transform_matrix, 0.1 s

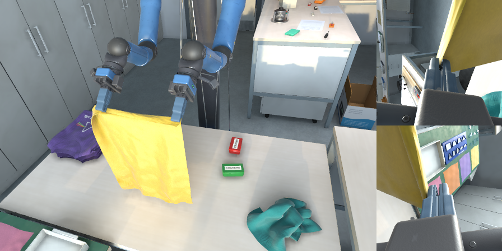R 816 -99 1269, 82 2 -58, 58 -3 82, 3. L 815 169 1268, 81 -2 -58, -58 0 -81, 3. Base. Camera 1349 424 1713, -72 -30 -63, -32 94 -8
right matrix: 0.001 0.577 0.817 0.816 1.000 -0.026 0.017 -0.099 0.031 0.816 -0.577 1.269; gripper: 0.003
left matrix: -0.020 -0.581 0.814 0.815 -1.000 0.003 -0.023 0.169 0.011 -0.814 -0.581 1.268; gripper: 0.003
base: 0.000 0.000 0.000

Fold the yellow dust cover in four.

right matrix: -0.001 0.574 0.819 0.821 1.000 -0.004 0.003 -0.108 0.005 0.819 -0.574 1.267; gripper: 0.000
left matrix: 0.001 -0.578 0.816 0.821 -1.000 0.000 0.001 0.177 -0.001 -0.816 -0.578 1.267; gripper: 0.000
